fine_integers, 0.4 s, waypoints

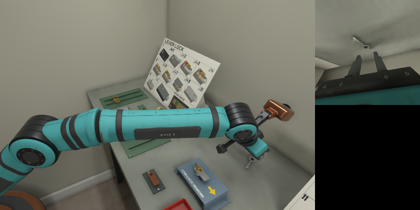R 760 -880 43, 48 -30 -82, 54 84 0, 36. Camera 189 -865 574, 68 47 -57, 56 -83 -2
76000,-87952,4284,7149,24464,-2198,3614

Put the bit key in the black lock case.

76065,-87956,1738,7015,24433,-2252,3614
